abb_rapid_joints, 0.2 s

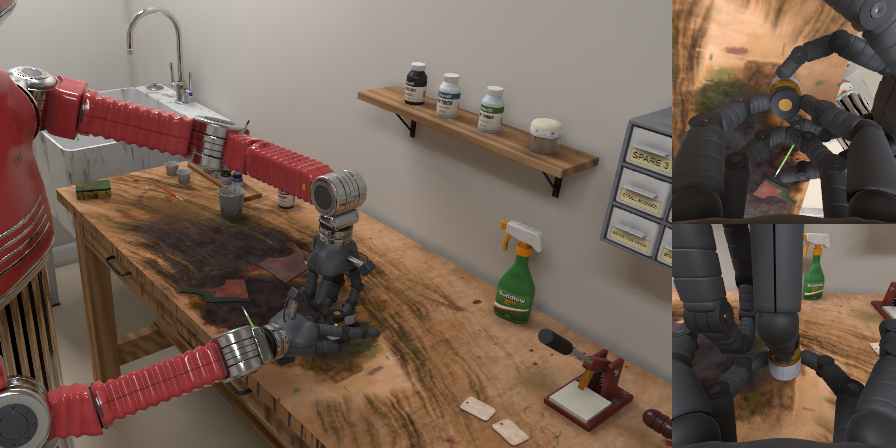R joints 32 8 -37 78 71 -26 42, 648 83 142, 60 78 -17, 80 -61 0, 126, tips 18 -86 140, 18 92 137, -18 22 145, -18 -22 145. L joints 78 13 -74 56 -108 93 -89, 636 96 153, -1 0 -100, -64 -77 1, 23, tips 18 20 145, 18 -19 145, -18 -3 146, -18 6 146. Torso joints 491. Camera 722 -995 874, -7 89 -45, 99 10 5
T_ROB_R: MoveAbsJ [32.0,8.0,-36.7,77.6,70.8,-26.0,42.3], vmax, fine, tool0;
T_ROB_R: g_MoveTo 126.1;
T_ROB_R: Set_thumb [18.5,-86.3,140.5];
T_ROB_R: Set_index [18.4,92.3,137.0];
T_ROB_R: Set_middle [-18.4,22.4,145.5];
T_ROB_R: Set_ring [-18.4,-22.1,145.4];
T_ROB_L: MoveAbsJ [78.1,12.6,-74.1,56.2,-107.8,93.0,-88.7], vmax, fine, tool0;
T_ROB_L: g_MoveTo 23.3;
T_ROB_L: Set_thumb [18.3,20.4,145.4];
T_ROB_L: Set_index [18.4,-18.9,145.3];
T_ROB_L: Set_middle [-18.4,-2.8,145.8];
T_ROB_L: Set_ring [-18.4,6.2,145.7];
Set_torso [490.9];

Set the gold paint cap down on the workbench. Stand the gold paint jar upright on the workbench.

T_ROB_R: MoveAbsJ [31.9,8.0,-36.7,77.6,70.6,-26.0,42.5], vmax, fine, tool0;
T_ROB_R: Set_thumb [18.5,-86.3,140.4];
T_ROB_R: Set_index [18.4,92.2,137.1];
T_ROB_R: Set_middle [-18.4,6.3,139.9];
T_ROB_R: Set_ring [-18.4,-5.8,139.8];
T_ROB_L: MoveAbsJ [77.3,12.3,-72.7,57.3,-109.0,93.7,-63.3], vmax, fine, tool0;
T_ROB_L: g_MoveTo 8.4;
T_ROB_L: Set_thumb [18.4,-9.6,130.2];
T_ROB_L: Set_index [18.4,22.5,120.9];
T_ROB_L: Set_middle [-18.4,38.1,112.9];
T_ROB_L: Set_ring [-18.4,-33.8,114.8];
